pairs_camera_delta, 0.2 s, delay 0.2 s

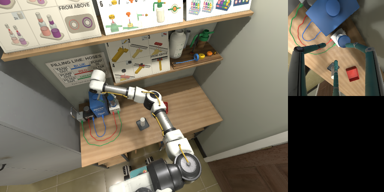R -287 22 1059, 0 48 88, 78 -55 30, 78, tips 0 -47 199, 39 22 199, -39 22 199. Camera 2018, 0 -54 -84

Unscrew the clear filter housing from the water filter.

position x=-8 y=-27 z=+36 rotation rx=-3.8 ry=+20.0 rz=+33.3 grip=+2 thumb thumb_x=+0 thumb_y=+0 thumb_z=+0 index index_x=+1 index_y=+1 index_z=+0 middle middle_x=-2 middle_y=+1 middle_z=+0
